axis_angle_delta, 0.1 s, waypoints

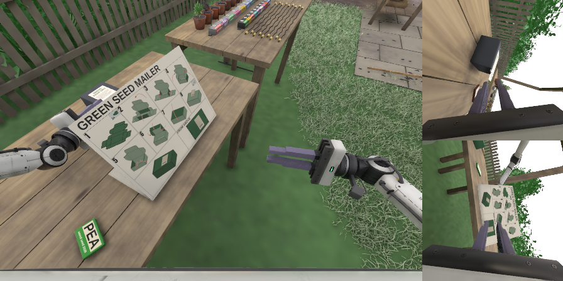R 437 -179 910, 25 96 -10, 32 1 95, 22. L 658 408 897, 98 -10 -18, 21 38 90, 26. Base. Head 0 53. Camera 145 0 1361, 61 0 -79, 0 -100 0

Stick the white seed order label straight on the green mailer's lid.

right position: 0.0 0.0 0.1; rotation: -0.74 0.59 -0.34 0.2
left position: 0.7 -1.0 -0.9; rotation: 0.70 0.50 0.51 0.4
base: -0.1 0.0 0.0
head: -0.2 0.0
